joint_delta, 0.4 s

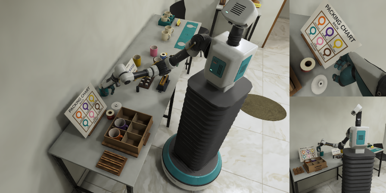R joints 19 34 83 13 -74 33, 504 -512 147, -4 1 -100, 80 -59 -4, 19, tips 15 30 124, 24 63 125, 6 64 125, -10 40 66, -21 39 60. Torso joints 444. Base. Camera 968 449 1227, -44 -53 -73, -78 63 1

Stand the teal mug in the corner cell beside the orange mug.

R458617446608575525501t500500500i500500500m500499500r500500499l500500500 B500500500
